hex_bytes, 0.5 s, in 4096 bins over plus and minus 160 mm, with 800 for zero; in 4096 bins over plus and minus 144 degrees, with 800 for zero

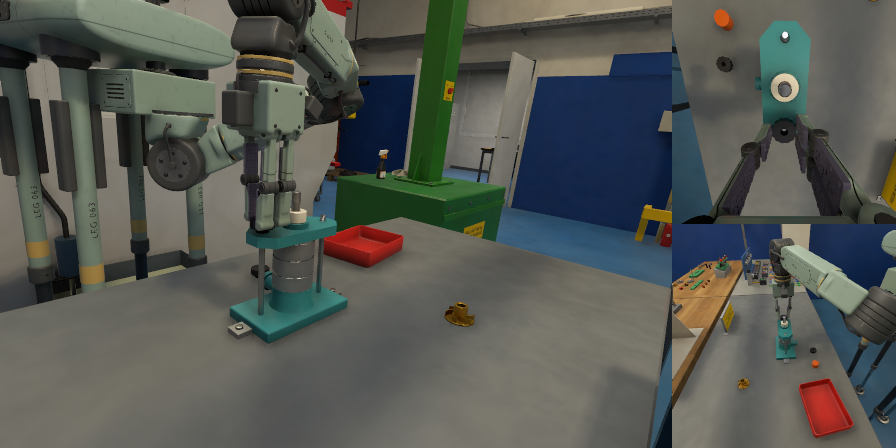R -83 112 450, 0 100 0, 73 0 -68, 29. Base. Camera 273, 2 27 96, 100 -7 0

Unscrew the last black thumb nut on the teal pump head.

7FE7FC7FC800800800A05800800800
